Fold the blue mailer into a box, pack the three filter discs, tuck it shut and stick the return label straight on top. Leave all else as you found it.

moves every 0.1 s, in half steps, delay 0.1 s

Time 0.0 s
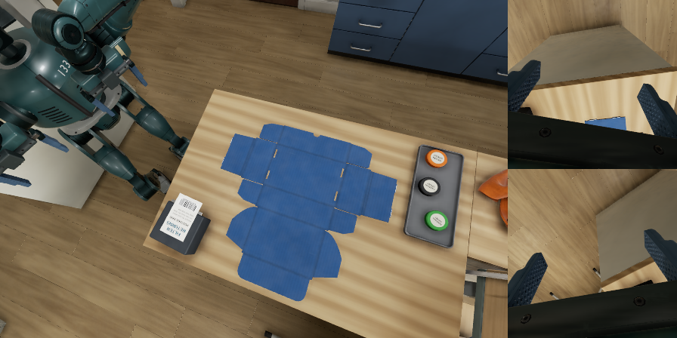C570 R352629301500600500566500575110e285588269 L399630349500600499566501575110e426589418

hold
R500494500 L500494500
R500482500e500482500 L500482500e500482500
R500466500e500464500 L500466500e500464500
R500454500e500456500 L500454500e500454500
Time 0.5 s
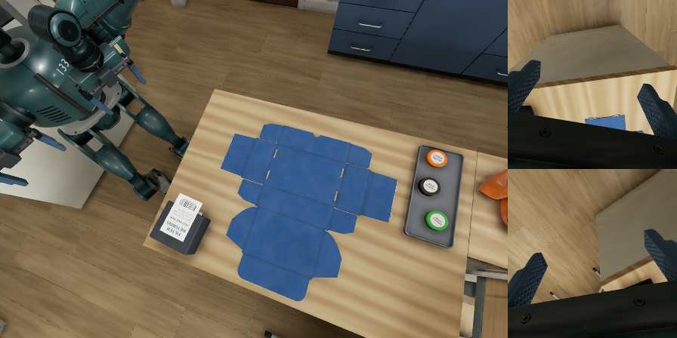C570 R352626301500600500566500575110e285587269 L399627349500600499566501575110e426588418

R500448500e500456502 L500448500e498456500
R500452500e500458502 L498452500e498458500
R500460500e500460500 L500460500e500460500
R500462500e500460498 L500462500e502460500
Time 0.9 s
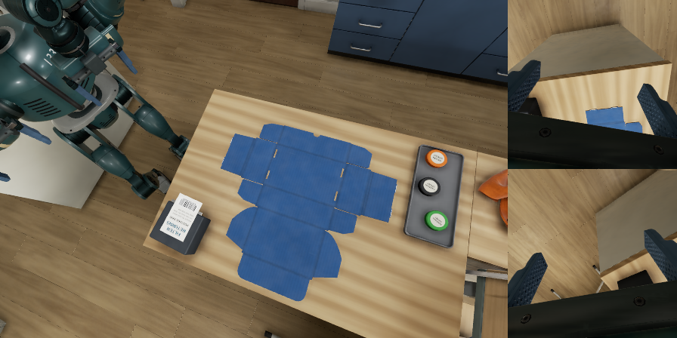C570 R352616301501600500566500575110e285577270 L399617349499600499566501575110e426578418

R500462500e500458498 L500462500e502460500
R500468500e498460498 L500468500e502460500
R500484500e498474498 L500484500e502474500
L500496500
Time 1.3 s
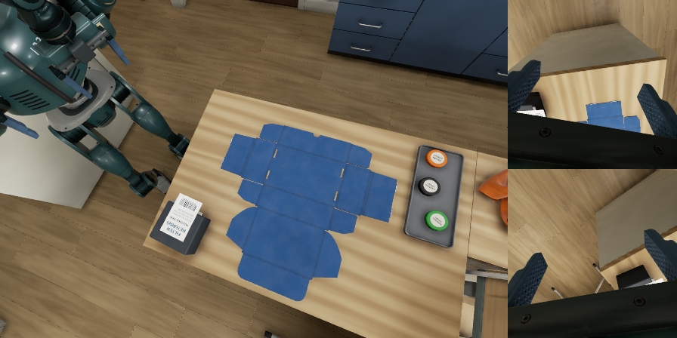C570 R352608301500600500566500575110e285569269 L399609349500600499566501575110e426569418

hold
hold
hold
R523510505538516487470 L499510482486484538470
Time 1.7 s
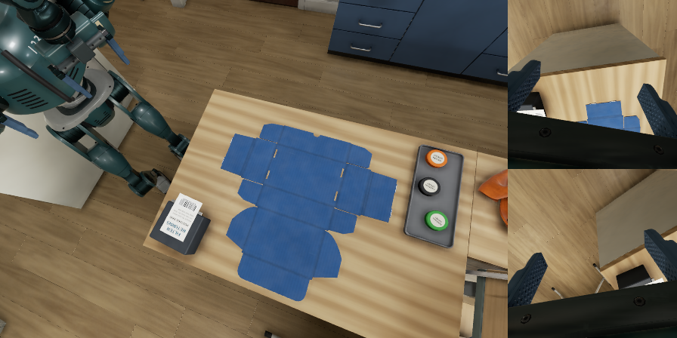C570 R352609301500600500566500575110e285568269 L399609349500600499566501575110e426568418

R547518509576532476500 L497520461471468577500
R558520502592542475500e456592453 L507522450467456590500e548596559
R559516498592546477500e453588463 L511514449471452591500e534592559
R558512492590550478500e454588471 L517510452475448589500e524592556
